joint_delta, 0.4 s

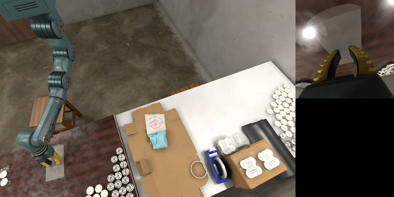R joints 115 2 58 32 6 -73 -18, -256 -465 783, -5 -35 -94, 99 -14 0, 27. Torso joints 276. Base. Camera 216 -741 1703, 13 45 -88, 94 -34 -3

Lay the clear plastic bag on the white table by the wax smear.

R500504494496501503499490 B500500500
